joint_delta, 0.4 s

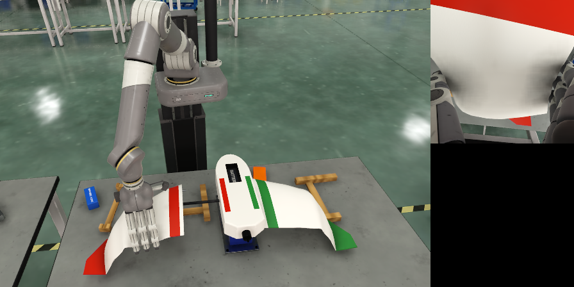R joints 19 50 -7 98 4 39 -45, 573 -222 134, 0 4 -100, 100 1 0, 152, tips 0 -103 170, 30 100 172, 0 99 173, -30 100 173. Torso joints 895. Base. Camera 1331 -142 981, -79 17 -59, 23 97 -2

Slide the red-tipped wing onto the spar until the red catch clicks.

R362488408534463465628500t500518509i500491504m500489505r500490505 B500500500
